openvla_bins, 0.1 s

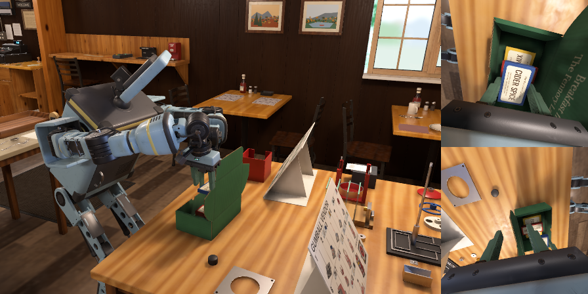R -54 120 1160, 6 88 48, -87 -19 45, 50. L -45 155 1378, -1 94 34, 87 18 -46, 53. Base. Camera 759, 1 -94 -34

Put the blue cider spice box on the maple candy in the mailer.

128 128 128 128 128 128 116 128 131 128 128 128 128 95 128 128 128
